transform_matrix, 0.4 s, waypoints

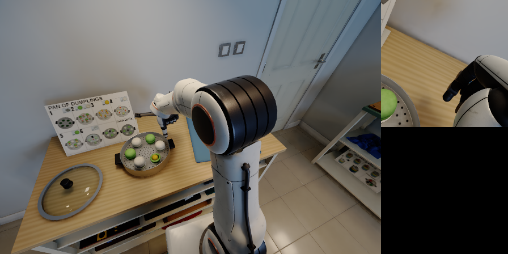R 654 91 132, 0 0 -100, 98 -22 0, 47, tips 21 19 176, 21 114 178, 9 61 105, -14 57 93, -31 55 84. Base. Camera 20 134 748, 69 -21 -70, -29 -96 0
matrix: 0.217 0.976 0.003 0.654 0.976 -0.217 0.003 0.091 0.003 0.002 -1.000 0.132; gripper: 0.047; thumb: 0.021 0.019 0.176; index: 0.021 0.114 0.178; middle: 0.009 0.061 0.105; ring: -0.014 0.057 0.093; little: -0.031 0.055 0.084
base: 0.000 0.000 0.000

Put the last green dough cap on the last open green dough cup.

matrix: 0.452 0.892 0.003 0.699 0.892 -0.452 -0.008 -0.054 -0.006 0.006 -1.000 0.132; gripper: 0.048; ring: -0.014 0.058 0.093; little: -0.030 0.055 0.084
